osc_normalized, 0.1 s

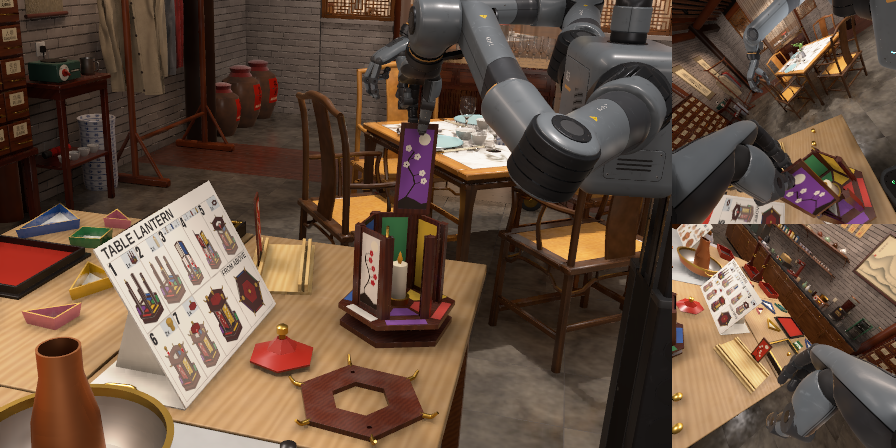R 476 -429 406, 0 0 -100, 94 35 0, 41, tips 17 18 124, 26 75 125, 6 75 125, -13 40 66. L 393 72 434, 2 -4 -100, -20 98 -4, 0, tips 17 -38 122, 24 -53 125, 6 -52 124, -14 -43 56. Base. Camera 405 1408 712, 10 -94 -33, -99 -11 3

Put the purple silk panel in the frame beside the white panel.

[-0.004, -0.001, 0.000, 0.000, 0.000, 0.000, 0.15, 0.000, 0.000, 0.000, 0.000, 0.000, 0.000, 0.000, 0.000, 0.000, 0.000, 0.000, 0.000, 0.000, 0.000, 0.000, 0.000, 0.000, 0.000, 1.00, 0.000, 0.000, 0.000, 0.000, 0.000, 0.000, 0.000, 0.000, 0.000, 0.000, 0.000, 0.000, -0.005, 0.000, -0.001]
